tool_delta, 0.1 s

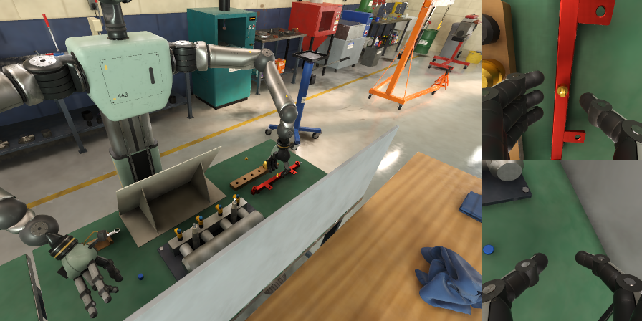R -311 691 317, 71 66 -23, 22 -52 -83, 30, tips 0 -25 144, 23 102 129, 0 23 146, -23 101 131. L 225 767 912, 0 100 0, 65 -1 -76, 40, tips 0 29 145, 23 -28 146, 0 -28 146, -23 -28 146. Base. Camera 833, 3 61 79, 100 -5 0

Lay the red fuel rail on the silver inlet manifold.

R500500500500500500501t500499500i500500500m500500500r500503497 L500501516500500500501t500500500i500499500m500499500r500500500 B500500500
